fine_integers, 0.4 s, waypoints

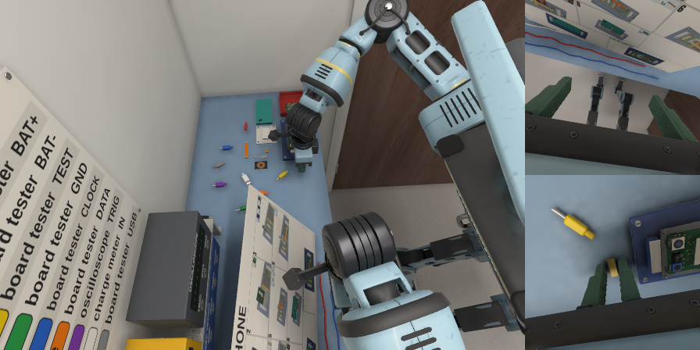R 470 -332 16, 0 0 -100, -4 -100 0, 18. L 461 77 217, 0 0 -100, 0 -100 0, 110. Base. Camera 555 204 796, 5 -55 -83, -99 5 -9
47047,-33234,1557,31378,-672,38,1772,46059,7731,21671,-31416,-1,-11,11000,0,0,0

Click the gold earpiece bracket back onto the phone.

47042,-33236,1570,31367,-667,68,0,46052,7733,21673,-31417,-1,-11,11000,0,-2,0
